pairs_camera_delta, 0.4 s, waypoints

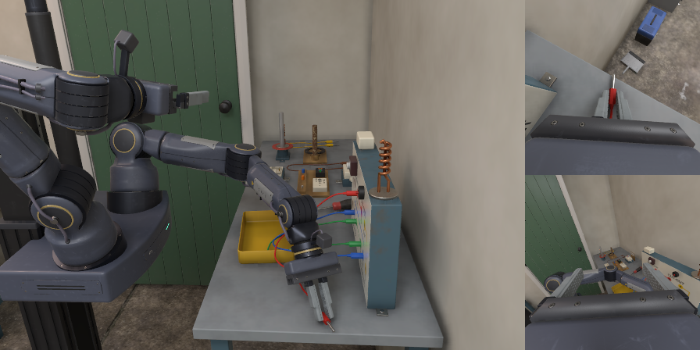R -162 -154 816, 41 -22 88, 90 22 -37, 110. L 129 292 926, 23 95 -22, -95 16 -28, 13. Base. Camera 625, -5 -93 -36

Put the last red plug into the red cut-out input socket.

R: position x=+0 y=+0 z=+0 rotation rx=-0.1 ry=+0.0 rz=+0.0 | L: position x=-1 y=-18 z=-7 rotation rx=+0.2 ry=-0.2 rz=+0.0 grip=-6 | base forward=+0 left=-1 turn_left=+0.0
